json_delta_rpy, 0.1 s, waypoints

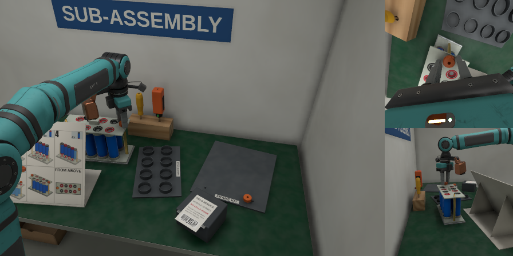R 721 46 966, 0 1 -100, -66 -76 -1, 36. Camera -72 -461 1587, 78 23 -58, 30 -95 2

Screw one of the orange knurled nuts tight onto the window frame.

{"arm": {"position": {"x": -1.0, "y": -0.4, "z": 0.4}, "rotation": {"roll": -0.1, "pitch": 0.1, "yaw": -0.7}, "grip": 0.00}}
